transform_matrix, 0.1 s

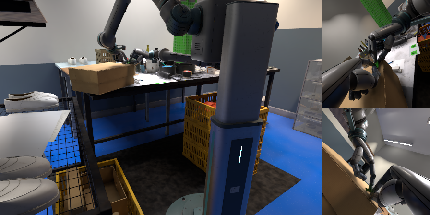R 519 377 947, 38 67 -64, 19 62 76, 0, tips 16 41 123, 17 52 120, 7 33 71, -8 28 64, -17 31 56. L 469 435 923, 24 -11 -96, -87 41 -26, 0, tips 33 -78 94, 29 -111 115, 5 -29 74, -8 -26 69, -19 -28 65. Camera -800 504 1083, 92 -23 -32, -24 -97 1
right matrix: -0.907 0.190 0.375 0.519 0.408 0.618 0.672 0.377 -0.104 0.763 -0.638 0.947; gripper: 0.000; thumb: 0.016 0.041 0.123; index: 0.017 0.052 0.120; middle: 0.007 0.033 0.071; ring: -0.008 0.028 0.064; little: -0.017 0.031 0.056
left matrix: -0.421 -0.875 0.241 0.469 -0.907 0.406 -0.109 0.435 -0.003 -0.264 -0.964 0.923; gripper: 0.000; thumb: 0.033 -0.078 0.094; index: 0.029 -0.111 0.115; middle: 0.005 -0.029 0.074; ring: -0.008 -0.026 0.069; little: -0.019 -0.028 0.065

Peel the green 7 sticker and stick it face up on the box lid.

right matrix: -0.908 0.190 0.374 0.519 0.407 0.618 0.673 0.377 -0.103 0.763 -0.638 0.949; thumb: 0.016 0.037 0.123; index: 0.016 0.057 0.121; little: -0.017 0.031 0.058
left matrix: -0.425 -0.875 0.230 0.470 -0.905 0.413 -0.102 0.434 -0.006 -0.252 -0.968 0.920; thumb: 0.033 -0.078 0.095; index: 0.031 -0.110 0.115; ring: -0.009 -0.026 0.069; little: -0.018 -0.029 0.065
